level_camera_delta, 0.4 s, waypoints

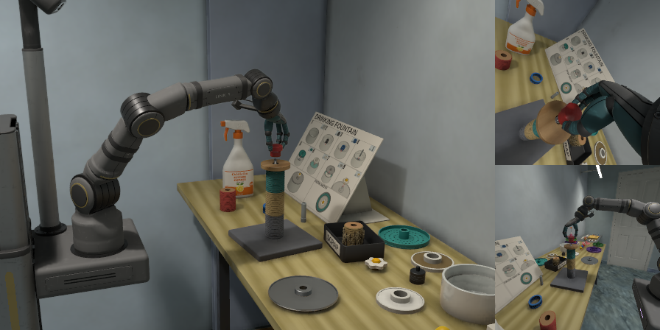R 79 426 1635, 0 100 0, 60 0 80, 31, tips 13 16 104, 18 60 105, 3 60 105. Base. Camera 722, 0 28 96, 100 0 0

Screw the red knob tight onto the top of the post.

R501509501500500500486t502520495i499486496m501494498 B500500500
